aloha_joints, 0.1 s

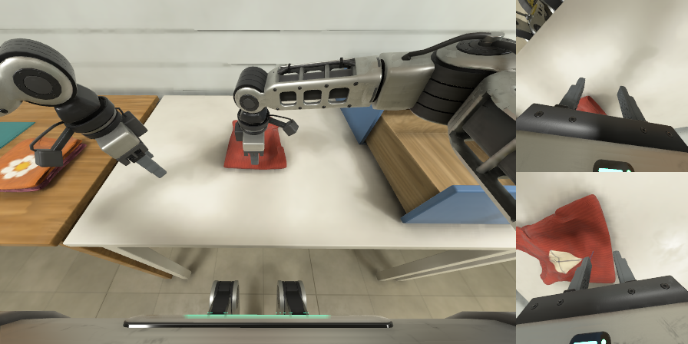R joints 93 11 -101 89 82 -77 -10, 468 9 847, 19 0 -98, -98 1 -19, 40. L joints 100 71 -97 126 93 -78 9, 375 241 911, 14 -15 -98, 72 70 0, 60. Torso joints 340. Base. Head 0 52. Camera 116 0 1207, 62 0 -78, 0 -100 0
[1.752, 1.242, -1.695, 2.205, 1.615, -1.364, 0.164, 0.54, 1.617, 0.199, -1.763, 1.554, 1.424, -1.353, -0.173, 0.37, 0.340, 0.000, 0.000, 0.000, 0.001, 0.900]

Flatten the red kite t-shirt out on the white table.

[1.752, 1.242, -1.695, 2.204, 1.615, -1.364, 0.163, 0.54, 1.598, 0.195, -1.768, 1.537, 1.426, -1.346, -0.185, 0.37, 0.340, 0.000, 0.000, 0.000, 0.001, 0.900]
